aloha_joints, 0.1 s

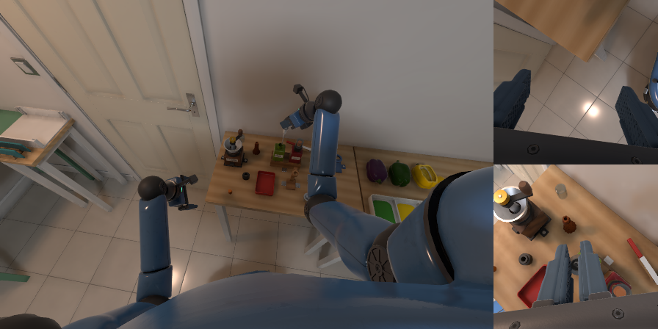R joints 18 26 101 26 -99 143, 641 -293 280, 51 29 -81, 50 -87 0, 13. L joints -4 -1 112 17 -92 97, 489 125 133, 30 -31 -90, -95 -4 -30, 94. Torso joints 800. Base. Camera 100 -15 864, 54 -12 -83, -21 -98 0
[-0.063, -0.010, 1.961, 0.296, -1.609, 1.685, 1.00, 0.309, 0.447, 1.756, 0.455, -1.726, 2.492, 0.13, 0.800, 0.000, 0.000, 0.000]

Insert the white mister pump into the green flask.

[-0.063, -0.012, 1.963, 0.296, -1.610, 1.685, 1.00, 0.303, 0.440, 1.698, 0.447, -1.659, 2.468, 0.10, 0.800, 0.000, 0.000, 0.000]
